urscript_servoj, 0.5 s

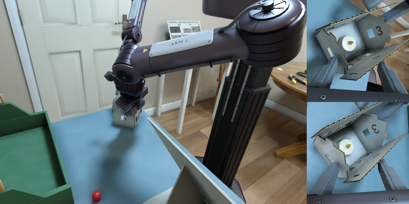R joints 63 62 -121 101 0 5 -1, 408 -171 90, 31 63 -72, 79 26 56, 65. L joints 52 19 -85 68 -56 10 66, 409 -60 94, -27 -59 -76, -82 -27 51, 65. Torso joints 858. Base. Camera 628 521 462, -40 -78 -48, -90 43 7
servoj([1.1006, 1.0886, -2.1182, 1.7554, 0.0025, 0.0959, -0.0229]) # right
rq_move(105) # right
servoj([0.9148, 0.3273, -1.4808, 1.1853, -0.9821, 0.1727, 1.1495]) # left
rq_move(104) # left
set_torso([0.858])
set_base([0.000, 0.000, 0.0000])

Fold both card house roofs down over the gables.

servoj([1.0854, 1.0844, -2.1263, 1.7592, 0.0323, 0.0894, -0.0719]) # right
servoj([0.9144, 0.2914, -1.4750, 1.1154, -0.9951, 0.2096, 1.1619]) # left
set_base([0.000, 0.000, -0.0001])
